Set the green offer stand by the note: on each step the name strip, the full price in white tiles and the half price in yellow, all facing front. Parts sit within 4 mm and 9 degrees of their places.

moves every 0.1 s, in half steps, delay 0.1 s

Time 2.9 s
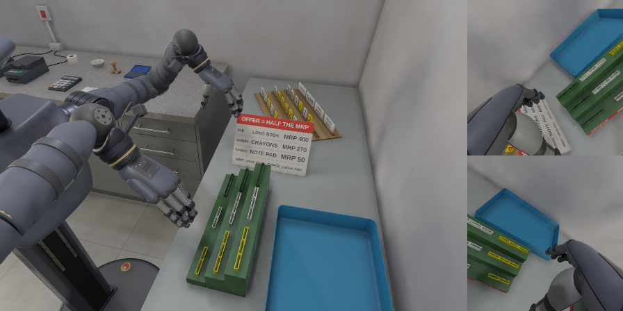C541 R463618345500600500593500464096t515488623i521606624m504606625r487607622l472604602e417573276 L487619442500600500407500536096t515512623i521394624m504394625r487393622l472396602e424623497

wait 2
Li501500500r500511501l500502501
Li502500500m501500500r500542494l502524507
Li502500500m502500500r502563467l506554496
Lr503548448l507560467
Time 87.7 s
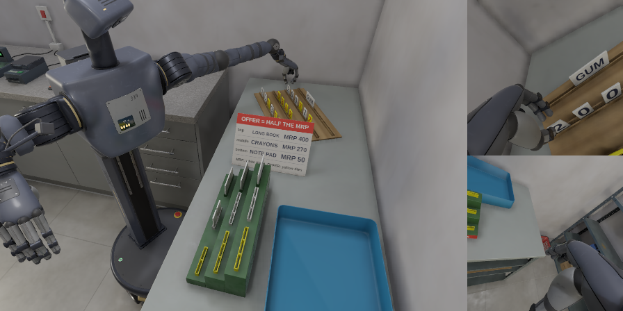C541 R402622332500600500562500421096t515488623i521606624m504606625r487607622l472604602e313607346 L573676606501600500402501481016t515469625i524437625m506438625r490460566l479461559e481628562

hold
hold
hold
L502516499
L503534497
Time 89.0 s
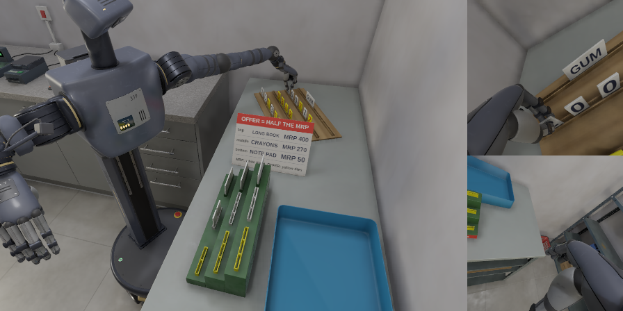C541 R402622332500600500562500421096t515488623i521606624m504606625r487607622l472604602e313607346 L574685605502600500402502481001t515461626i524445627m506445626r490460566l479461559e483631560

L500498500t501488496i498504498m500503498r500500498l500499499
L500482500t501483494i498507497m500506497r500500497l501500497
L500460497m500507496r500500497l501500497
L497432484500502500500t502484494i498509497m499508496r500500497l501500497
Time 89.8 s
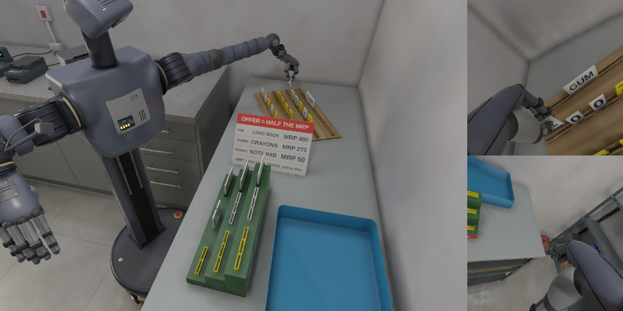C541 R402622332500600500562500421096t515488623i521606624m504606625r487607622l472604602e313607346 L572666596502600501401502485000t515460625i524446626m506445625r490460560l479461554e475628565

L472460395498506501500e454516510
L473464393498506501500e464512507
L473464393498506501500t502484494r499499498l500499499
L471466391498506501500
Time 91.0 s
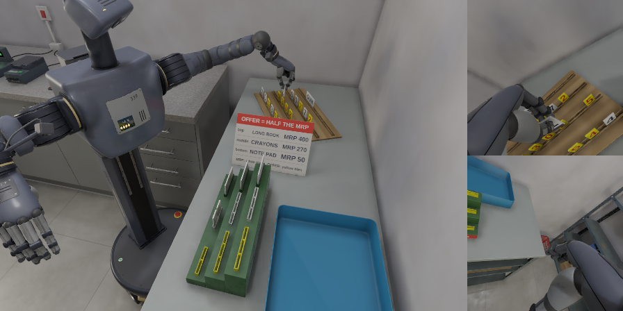C541 R402622332500600500562500421096t515488623i521606624m504606625r487607622l472604602e313607346 L552644528503600501400503497000t515460625i524446626m506445625r490457556l478459551e464630568

L466478391500506500500e546480490
L466478391498506501500e555470488
L464478392498506501500e563466481
L463482393500506500500e569464476
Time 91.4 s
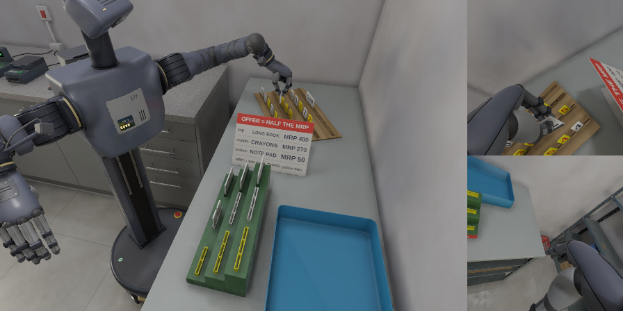C541 R402622332500600500562500421096t515488623i521606624m504606625r487607622l472604602e313607346 L545639505503600501400503501000t515460625i524446626m506445625r490457556l478459551e474625566

L464482392500506500500
L461486392498506501500
L461486392498508501500
L460488393500508500500
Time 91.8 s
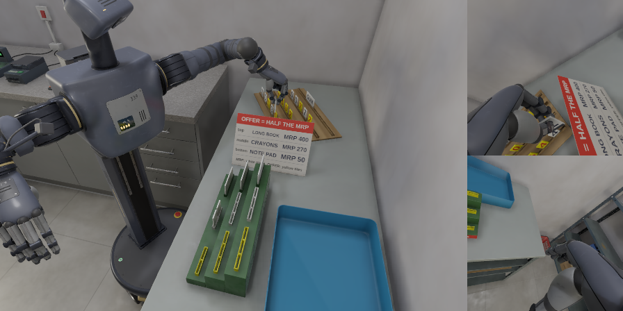C541 R402622332500600500562500421096t515488623i521606624m504606625r487607622l472604602e313607346 L536636482503600501400503505000t515460625i524446626m506445625r490457556l478459551e490615559

L460488393500506500500
L458492391500506500500
L457494393500506500500e572430403
L455498394500506500500e563430395
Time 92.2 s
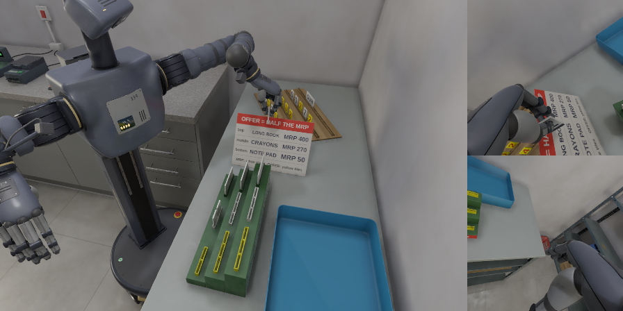C541 R402622332500600500562500421096t515488623i521606624m504606625r487607622l472604602e313607346 L528634459504600501401504510000t515460625i524446626m506445625r490457556l478459551e507602544

L455496394498506501500e553436385
L454500392498506501500e545448376
L454502392500506500500e535452374
L453504394500506500500
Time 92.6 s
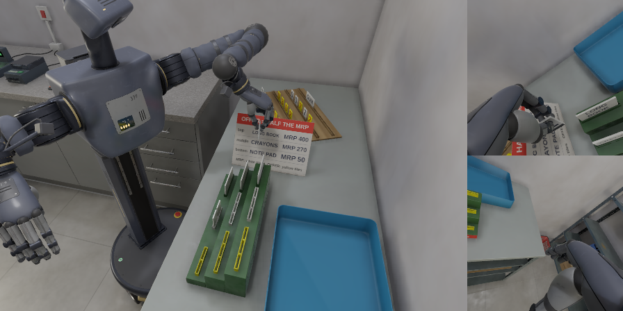C541 R402622332500600500562500421096t515488623i521606624m504606625r487607622l472604602e313607346 L518634437504600501401504514000t515460625i524446626m506445625r490457556l478459551e519589519

L452506396500506500500
L452510396499506498500
L455518399497506500500e495486382
L460544411498506501500
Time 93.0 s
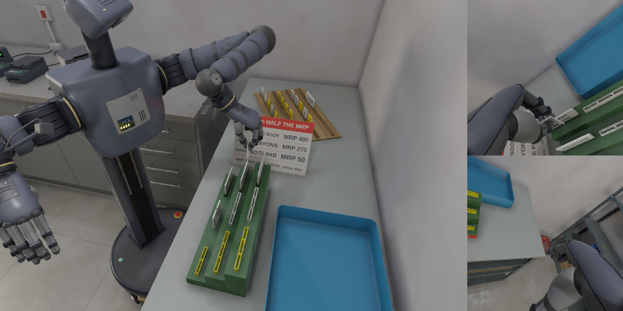C541 R402622332500600500562500421096t515488623i521606624m504606625r487607622l472604602e313607346 L508635414505600501402504519000t515460625i524446626m506445625r490457556l478459551e522582491

L468572430500506500500
L478594456499506498500
L489602475497506500500
L494592490e502548472
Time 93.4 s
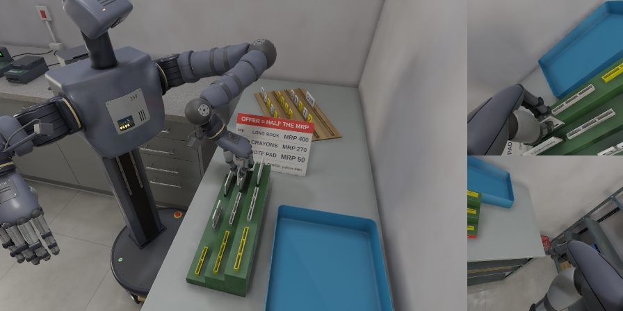C541 R402622332500600500562500421096t515488623i521606624m504606625r487607622l472604602e313607346 L501651401505600501403504523000t515460625i524446626m506445625r490457556l478459551e521587471

L497570497500502500500e503530485
L498538501
hold
L500500500
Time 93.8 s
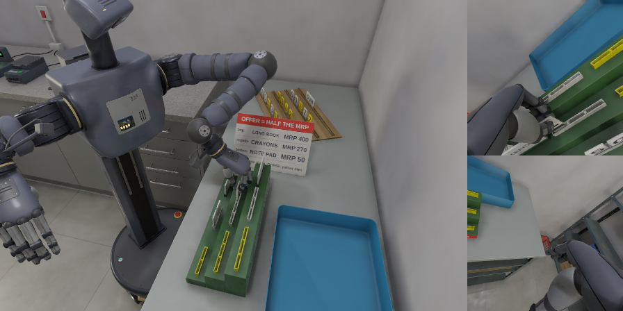C541 R402622332500600500562500421096t515488623i521606624m504606625r487607622l472604602e313607346 L501664400505600501403504524000t515460625i524446626m506445625r490457556l478459551e522594467

hold
hold
L500502500497498500500
L501506502
L501508502
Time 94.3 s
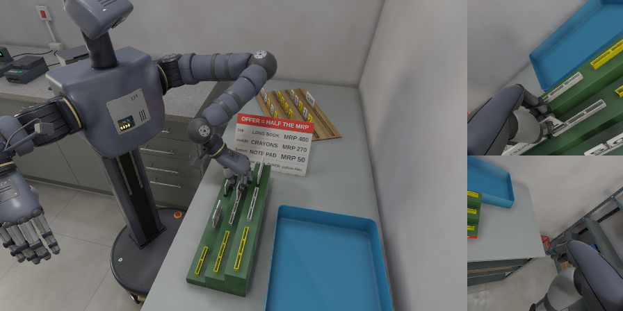C541 R402622332500600500562500421096t515488623i521606624m504606625r487607622l472604602e313607346 L501664400505600500403504523000t515460625i524446626m506445625r490457556l478459551e522594467

L498510501
L498512501
L500512500
L500512500
